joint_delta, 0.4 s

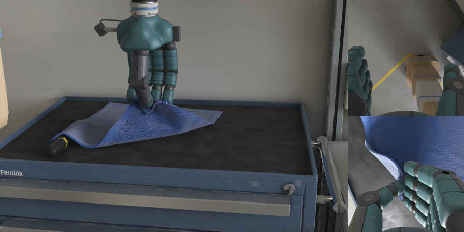R joints -13 78 99 76 -79 55, 336 -592 99, 1 -1 -100, 65 -76 1, 0, tips 0 -15 180, 43 7 184, 14 8 184, -14 8 184, -43 7 183. L joints 49 13 56 15 -104 97, 652 241 98, 0 0 -100, 0 -100 0, 156, tips 0 97 180, 43 -93 183, 14 -93 183, -14 -93 183, -43 -93 183. Torso joints 728. Camera -586 -41 407, 79 -53 -32, -57 -82 -3

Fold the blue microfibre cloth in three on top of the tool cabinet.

R662442337453384643500t500529484i500488495m500488495r500488495l500488495 L499500503500499500500
